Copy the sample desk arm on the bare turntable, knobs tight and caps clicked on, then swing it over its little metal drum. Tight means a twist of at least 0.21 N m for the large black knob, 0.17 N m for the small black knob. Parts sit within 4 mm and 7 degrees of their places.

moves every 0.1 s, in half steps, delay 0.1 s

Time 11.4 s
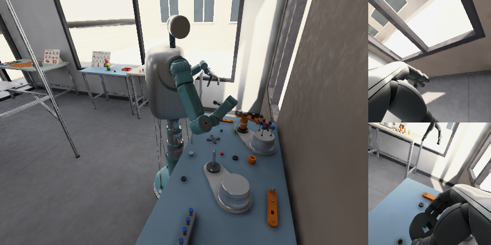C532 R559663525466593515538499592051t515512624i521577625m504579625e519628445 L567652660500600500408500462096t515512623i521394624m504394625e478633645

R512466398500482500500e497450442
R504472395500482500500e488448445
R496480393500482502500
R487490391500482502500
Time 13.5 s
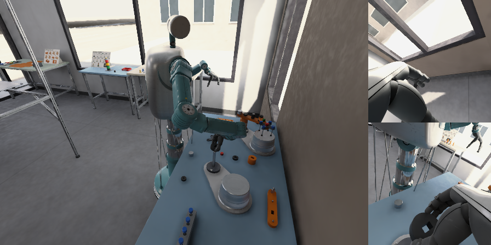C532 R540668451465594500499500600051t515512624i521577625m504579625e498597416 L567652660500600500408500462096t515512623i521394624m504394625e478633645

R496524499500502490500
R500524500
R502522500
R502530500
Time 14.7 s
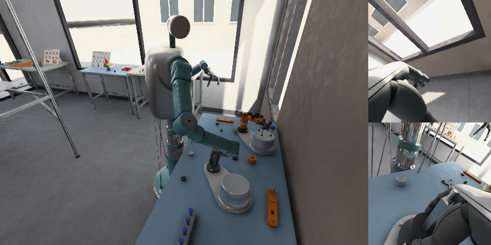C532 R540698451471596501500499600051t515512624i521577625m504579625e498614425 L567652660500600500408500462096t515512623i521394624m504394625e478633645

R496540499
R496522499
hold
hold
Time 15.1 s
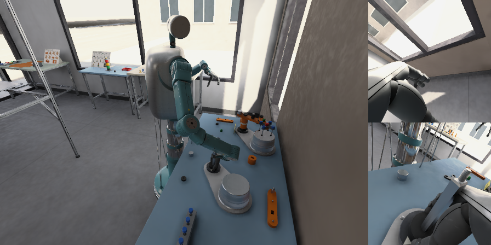C532 R540704451469595500500500600051t516511624i522577625m504578625e501619429 L567652660500600500408500462096t515512623i521394624m504394625e478633645

hold
Rt500509499i499495499m500497499
R496502497t501500500i500499500m500499500
Rt500499500i500501500m500501500
R496496497t500499500i500502500m500502500
R496476497t499498500i500502500m500503500
R496452497t499497500i500503500m500503500
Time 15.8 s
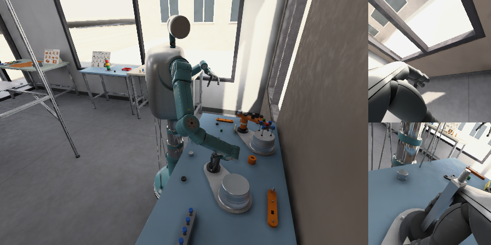C532 R540703451470595500500500600055t516509624i522579625m504580625e501619429 L567652660500600500408500462096t515512623i521394624m504394625e478633645

R494434499t499492500i500510500m500509500
R494426499t499495500
R500424500t500498500i499507500
R502424500
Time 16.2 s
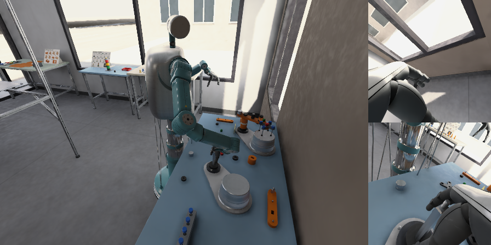C532 R540689451471596500500500600070t515503625i522588626m504588625e497611423 L567652660500600500408500462096t515512623i521394624m504394625e478633645

R502426500t500501500
R506432501
R529452506500510492500
R557480513500524482500e496498499
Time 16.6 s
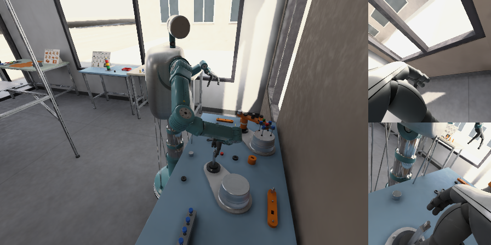C532 R541675451472596500501500600070t515504625i521589626m504589625e495601418 L567652660500600500408500462096t515512623i521394624m504394625e478633645

R578510517497532473500
R590528520496536471500
R595538523494538468500
R597540523490538467500
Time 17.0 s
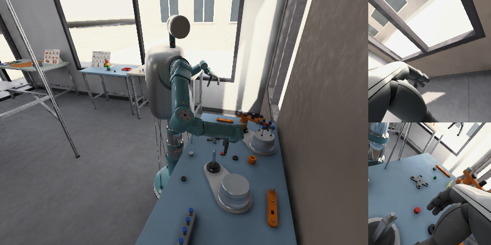C532 R559677455491600502524500597070t515504625i521589626m504589625e495604419 L567652660500600500408500462096t515512623i521394624m504394625e478633645

R597540525488538469500
R597540525485538471500
R597542525483538470500
R599542525483538470500
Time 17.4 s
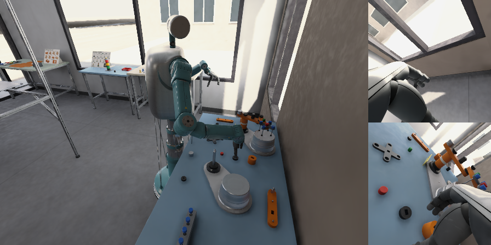C532 R577685459509599494547501588070t515504625i521589626m504589625e498614426 L567652660500600500408500462096t515512623i521394624m504394625e478633645

R599540527481538472500
R595540527479536473500e531578594
R575540523481528480500
R550536516488518488500
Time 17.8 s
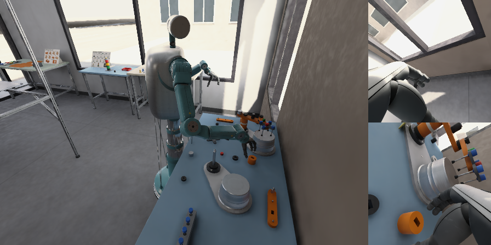C532 R600694464525594475571500571070t515504625i521589626m504589625e505628440 L567652660500600500408500462096t515512623i521394624m504394625e478633645

R525522509493508493500
hold
hold
hold
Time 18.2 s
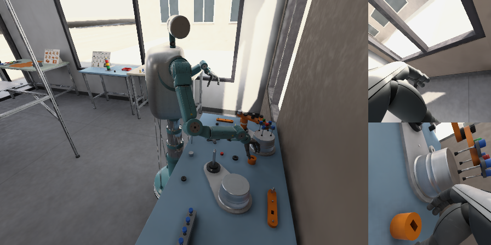C532 R605698465527591470575500566070t515504625i521589626m504589625e508634449 L567652660500600500408500462096t515512623i521394624m504394625e478633645

R498514500t500502500i500498500m500497500
R498526500t500504500i500496500m500495500
R498534502t500504500i500496500m500495500
R500534502t500504500i500496500m500495500
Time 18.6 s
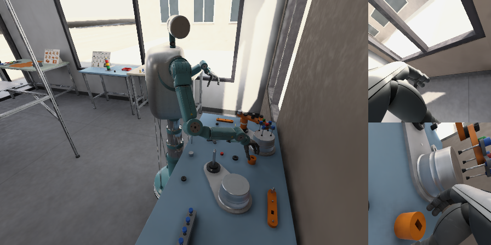C532 R605701465527591469575500566065t515507625i521587626m504586625e508634450 L567652660500600500408500462096t515512623i521394624m504394625e478633645

R500528502t500504500i500496500m500495500
R500520500t500504500i500495500m500495500
R498512500t500504500i500495500m500495500
Rt500504500i500495500m500495500
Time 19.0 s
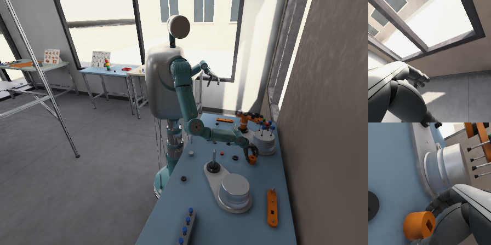C532 R605707465527591469575500567055t515511625i521582626m504580625e510635452 L567652660500600500408500462096t515512623i521394624m504394625e478633645

Rt500504500i500495500m500495500
Rt500504500i500495500m500495500
Rt500504500i500495500m500501500
Rt499500500i500499500m500499500
Rt500506499i500496499m500497499
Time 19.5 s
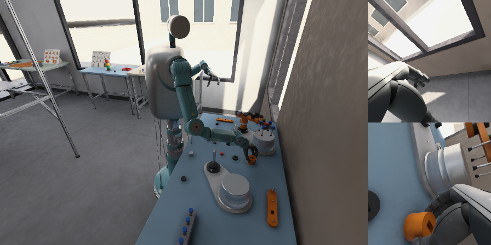C532 R604707465527591469575500567046t516514625i521576626m504576626e510635452 L567652660500600500408500462096t515512623i521394624m504394625e478633645

Rt501513498i500492498m500494498
R500496500t501518497i500489498m500494498
R500478500
R500456500t501518497i499489498m500493499
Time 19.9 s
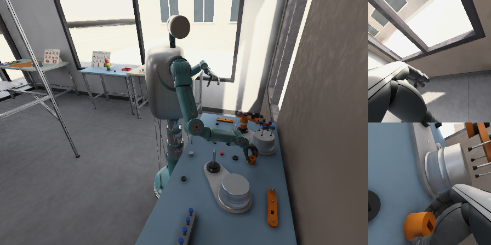C532 R604707465527591469575500567044t516516624i521575625m504575625e509635452 L567652660500600500408500462096t515512623i521394624m504394625e478633645

R500434500
R500420500
R500414500
R502414502
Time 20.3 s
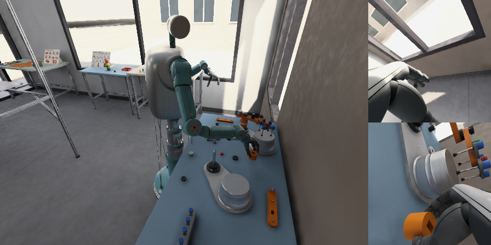C532 R604694465527591469575500567044t516516624i521575625m504574625e507633448 L567652660500600500408500462096t515512623i521394624m504394625e478633645

R502414500e498488481
R500418500
R500430500
R500446500
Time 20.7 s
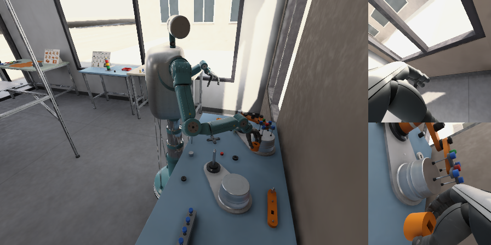C532 R604676465527591469575500567044t516516624i521575625m504574625e506630443 L567652660500600500408500462096t515512623i521394624m504394625e478633645

R500470500
R500490500
hold
hold
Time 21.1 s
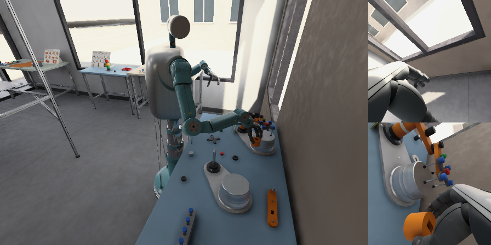C532 R604669465527591469575500567044t516516624i521575625m504574625e507629441 L567652660500600500408500462096t515512623i521394624m504394625e478633645

hold
R500498500 L500498500
Re502510498 Le506510503
Re503518494 Le509520506
R500498500e506524491 Le512526511
Re508526489 Le514526513
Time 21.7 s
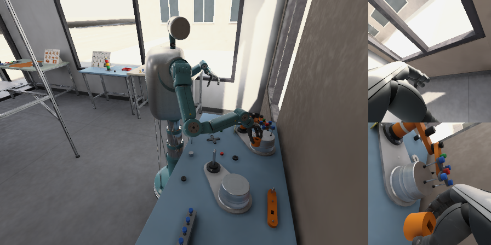C532 R604669465527591469575500567044t516516624i521575625m504574625e507631441 L567652660500600500408500462096t515512623i521394624m504394625e479635646

Re508528489 L500498500e516530513
Re508528489 Le518530514
Re510526490 Le518528514
R500500502e510524490 L500500500e516524511
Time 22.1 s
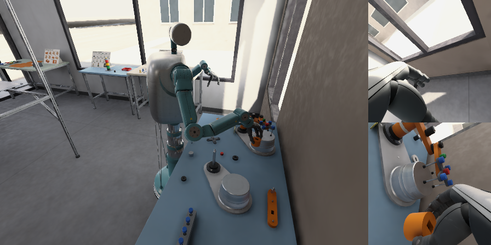C532 R604669465527591469575500567044t516516624i521575625m504574625e509637439 L567652660500600500408500462096t515512623i521394624m504394625e482641648

Re507520493 Le513520509
R500500500e505514495 L500502500e509514506
Re503508496 Le504508503
hold
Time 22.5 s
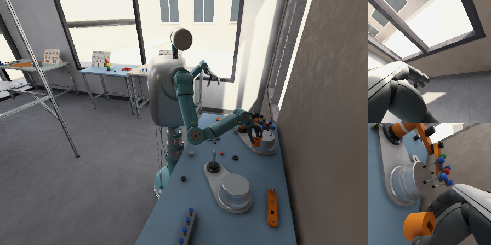C532 R604669465527591469575500567044t516516624i521575625m504574625e510641437 L567652660500600500408500462096t515512623i521394624m504394625e485645650

hold
hold
B500500498
B500501493
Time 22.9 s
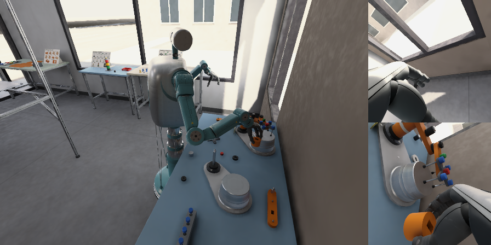C532 R604669465527591469575500567044t516516624i521575625m504574625e510641437 L567652660500600500408500462096t515512623i521394624m504394625e485645650

B500502485
B500503476
Rt500518497 B500503468
B499504461
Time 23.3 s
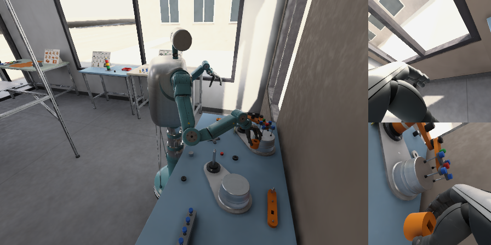C532 R600669459525591468578500562044t516516624i521575625m504574625e506641436 L573652656500600500406500467096t515512623i521394624m504394625e490645651

B499505455
B499506448
B499506442
B499507437
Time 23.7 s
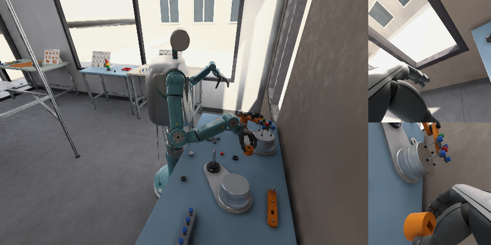C532 R585669444520591465586500550044t515516624i521575625m504574625e490641435 L587652642500600500402500481096t515512623i521394624m504394625e503645650

B499507432
B499508427
B499508424
B499508422
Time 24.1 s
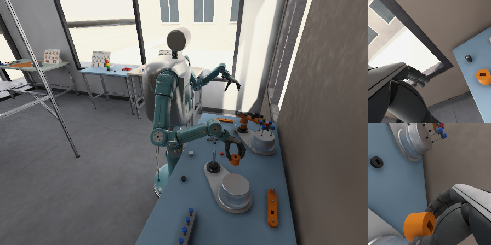C532 R560669426513591461595500531044t515516624i521575625m504574625e466641438 L605652620500600500400500502096t515512623i521394624m504394625e524645645

B499508420
B499509418
B499509417
B499509418
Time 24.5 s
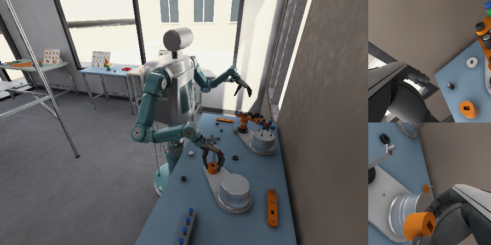C532 R528669412503591459600500506044t515516624i521575625m504574625e440641446 L618652589500600500404500527096t515512623i521394624m504394625e546645634

B499509419
B499508421
B499508424
B499508427
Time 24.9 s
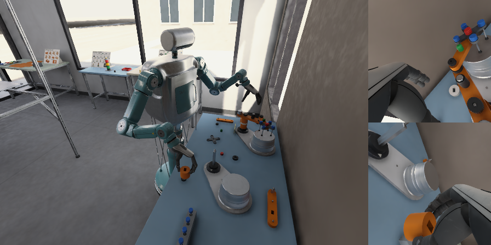C532 R493669407493591460598500482044t515516624i521575625m504574625e416641462 L624652556500600500413500549096t515512623i521394624m504394625e565645617

B499508430
B499507435
B499506441
B499505447
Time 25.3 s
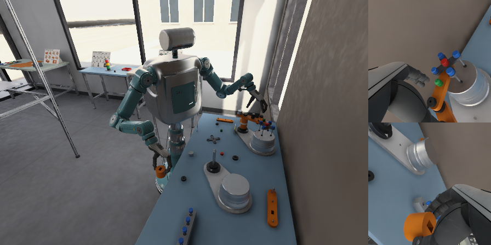C532 R464669410485591462592500462044t515516624i521575625m504574625e399641480 L623652529500600500425500566096t515512623i521394624m504394625e577645600

B500505453
B500504459
B499504466
B499503474
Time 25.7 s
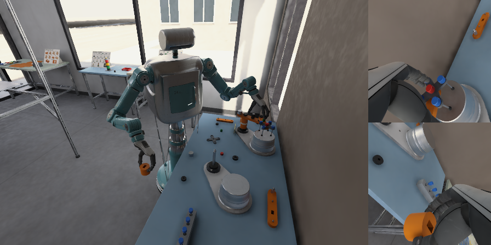C532 R445669414479591465586500450044t515516624i521575625m504574625e390641494 L618652510500600500435500576096t515512623i521394624m504394625e584645586

B500502482
B500501490
hold
R500498500
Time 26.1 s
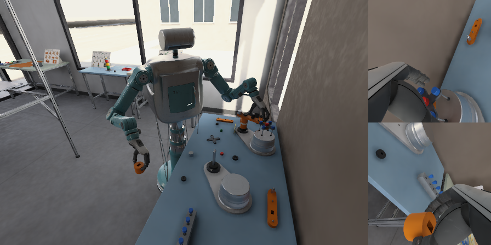C532 R438669417478591466584500445044t515516624i521575625m504574625e386641500 L616652504500600500439500579096t515512623i521394624m504394625e586645580

hold
hold
R524484501
R548468502
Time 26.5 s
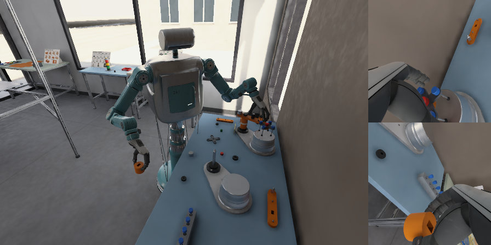C532 R439669417477591466584500445044t515516624i521574625m504574625e386641500 L616652504500600500439500579096t515512623i521394624m504394625e586645581

R572454502500498500500
R585448504
R595450507500498500500
R600458509500498500500
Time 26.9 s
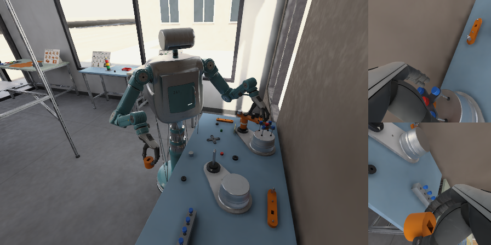C532 R454660417478591466584500446044t515516624i521574625m504574625e394642491 L616652504500600500439500579096t515512623i521394624m504394625e586645580

R605474514
R606486516501498498500
R606494521501496498500e588514481
R606498525
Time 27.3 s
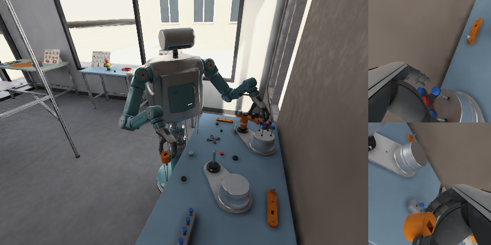C532 R474655420478591466585500447044t515516624i521574625m504574625e411644482 L616652504500600500439500579096t515512623i521394624m504394625e586645580

R606500530498498499500
R604498533498498499500
R602498537500496500500
R600498541
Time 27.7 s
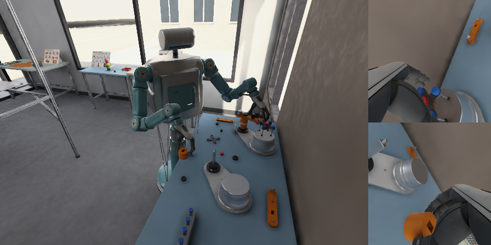C532 R499655427479591465586500449044t515516624i521574625m504574625e429646480 L616652504500600500439500579096t515512623i521394624m504394625e586645581

R600498547e565486490
R598500550501498498500e551470474
R594500553501496498500e548464470
R591504554e559474489
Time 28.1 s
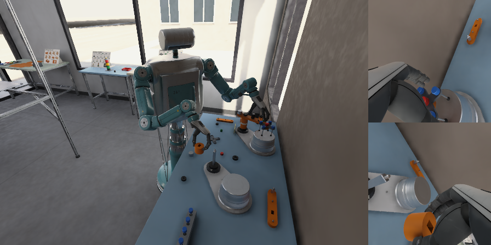C532 R517655435479591465587501450044t515516624i521574625m504574625e444643477 L616652504500600500439500579096t515512623i521394624m504394625e586645581

R588514557500496500500
R582524556
R563534544
R539538530
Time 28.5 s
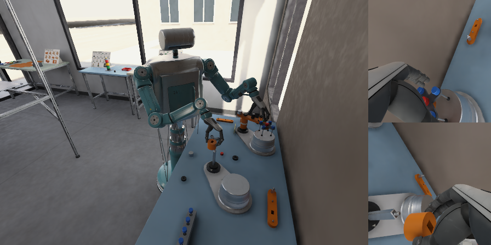C532 R538659448480591465588501452044t515516624i521574625m504574625e457639479 L617652504500600500439500579096t515512623i521394624m504394625e586645580

R517526515
R506508505
hold
hold
hold
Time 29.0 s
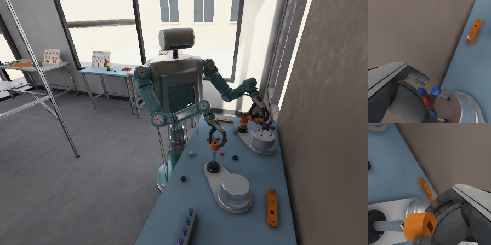C532 R541663451480591465588500452044t515516624i521574625m504574625e461640482 L616652504500600500439500579096t515512623i521394624m504394625e586645580

hold
R498498499
hold
R498500499
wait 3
R501510503498500499500
R503522504498502499500
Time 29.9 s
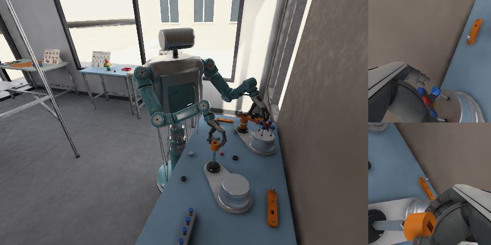C532 R541663450480591465588500452044t515516624i521574625m504574625e460640482 L616652504500600500439500579096t515512623i521394624m504394625e586645580

R501528503
R501526503
R499524502
R500526500
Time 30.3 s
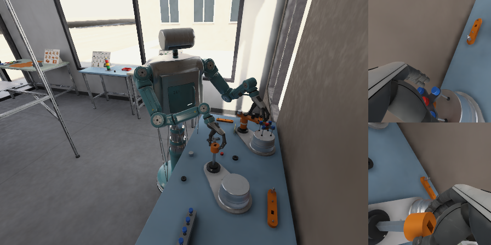C532 R541668451480591464587500451044t515516624i521574625m504574625e459642484 L616652504500600500439500579096t515512623i521394624m504394625e586645580

R500544500
R500562500
R500568500
R500568500
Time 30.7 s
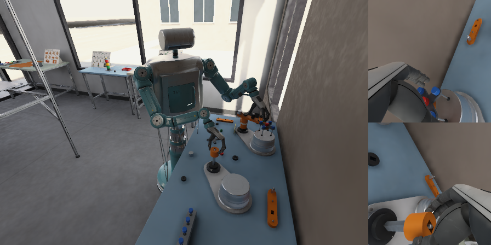C532 R541676451480591464587500451044t515516624i521574625m504574625e458644486 L616652504500600500439500579096t515512623i521394624m504394625e586645580

R500568500
R499564502
R499548502
R500530500
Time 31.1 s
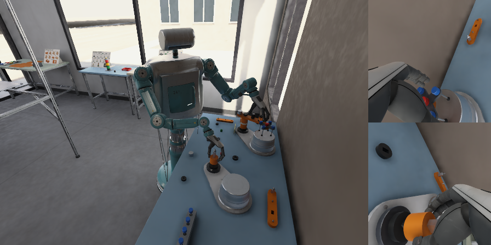C532 R541691451480591464587500451044t515516624i521574625m504574625e457647489 L616652504500600500439500579096t515512623i521394624m504394625e586645580

R500514500
hold
hold
Rt501509499i500495499m500496499 L516486517499502502500t500495501i500505501m500506500
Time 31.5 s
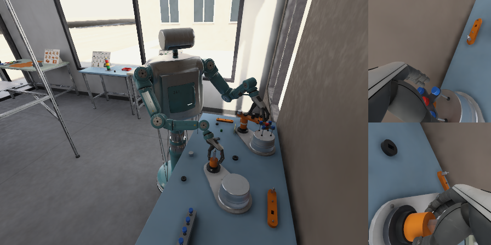C532 R541696451480591464587500451044t515516624i521574625m504574625e458647490 L616652504500600500439500579096t515512623i521394624m504394625e586645580

R500500500t501500500i501500500m500499500 L534472535498504504500t500489501i500511501m500511500
Rt500499500i500501500m500501500 L556468554496504504500t500489501i500512501m500512500
R500496500t500498500i500502500m500502500 L567476567495506506500i500505500m499500500
R500476500t500498500i499502500m500503500e497494487 L575486575495506506500t500489501i500506501m500503500
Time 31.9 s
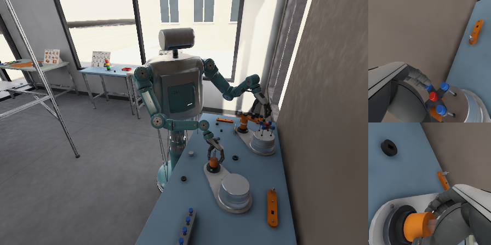C532 R541696451480591464587500451046t515514624i521576625m504575626e458647490 L623648511498600499440500580083t515503624i521405626m504404625e589643585

R500452500t500498500i500503500m500503500 L576500577496506507500t500498500i500501500m500503500
R498436499t500495500i500506500m500507500 L567526567497504505500t500498500i500503500
R500430500t500497500i500506500 L556556554498504504500i500499500m500501500
R498428499 L541582543498504504500t500486500i500507500m500504500
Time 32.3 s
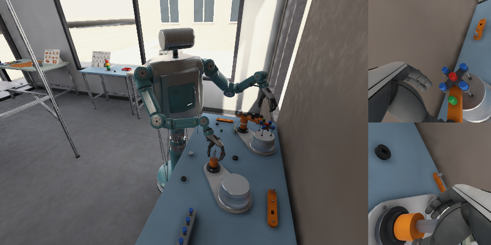C532 R541689451480591464587500451051t515512624i521578625m504578626e457646488 L636647525494600496444500583074t515496625i521409626m504406625e590640593

R493430496i500502500 L532596534t500500499i500501500m500502500
R472438489503508499500 L527602527499502502500t500494500i500503500m500503500
R445450480506514496500 L525602526t500507500i500497500m500501500e474520498
R420466472509520495500 L523602525499502502500
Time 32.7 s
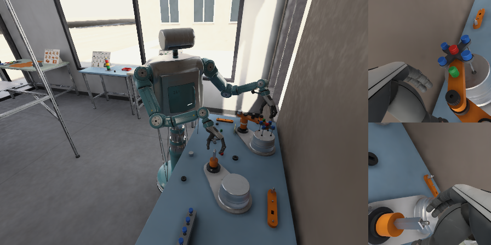C532 R539673450480592465586499450059t515510624i521583625m504584626e456644484 L646667534490599494446500584067t515492624i521411626m504409625e585643597

R405476466509522495500 L522602524497502501500
R401480462510524494500 L524602523
R398482463510524494500e426506488 L524598523499502502500
R398482463508524493500 L518582518
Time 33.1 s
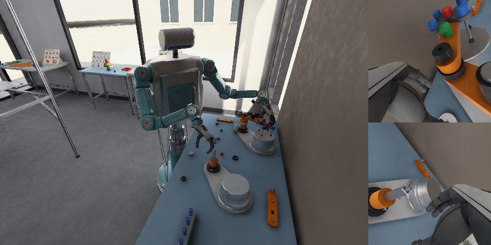C532 R520667444480595474578499437059t515510624i521584625m504584626e444646482 L651689539489599493447500585071t515496625i521410626m504410625e582646595

R398482463508524493500 L511562510
R398482463509524491500 L504534504
R398480463509524491500 L502510501
R398480463509524491500
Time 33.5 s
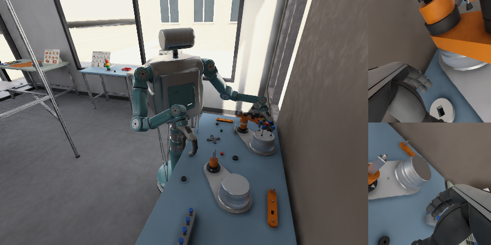C532 R499663436483597484566499425059t515510624i521584625m504584626e428647481 L653702542488599493448500586072t515496625i521410626m504410625e583646592

R398480463509526491500
R397482465506524492500
R399482466506524492500
R399482466505524489500
